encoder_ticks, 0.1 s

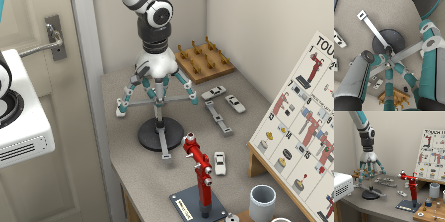R joints -3 16 129 -2 37 -70, 454 16 132, -3 -2 -100, 28 96 -3, 21, tips 0 -19 146, 90 -29 145, 11 14 145, -11 14 146, -89 -29 145. Torso joints 759. Base. Camera 68 -989 1030, 28 70 -66, 91 -41 -4
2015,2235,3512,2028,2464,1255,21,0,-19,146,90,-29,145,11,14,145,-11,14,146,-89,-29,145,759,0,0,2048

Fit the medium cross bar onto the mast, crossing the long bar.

2014,2234,3513,2028,2463,1256,6,0,-8,140,89,-29,145,10,6,142,-9,6,143,-89,-29,145,759,0,0,2048
